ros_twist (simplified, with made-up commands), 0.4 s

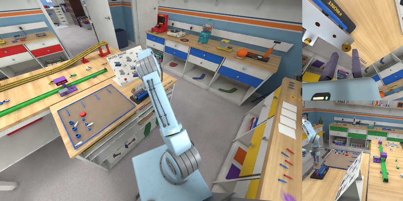R 730 -74 179, 17 0 -99, 98 -9 17, 36. Base. Camera 13 157 695, 62 -24 -75, -35 -93 0

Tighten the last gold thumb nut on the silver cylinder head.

twist: {linear: {x: 0.009, y: 0.009, z: -0.036}, angular: {x: -0.08, y: 0.37, z: 1.03}}
gripper: {position: 0.037}
cmd_vel: {linear: {x: 0.000, y: 0.000}, angular: {z: 0.000}}
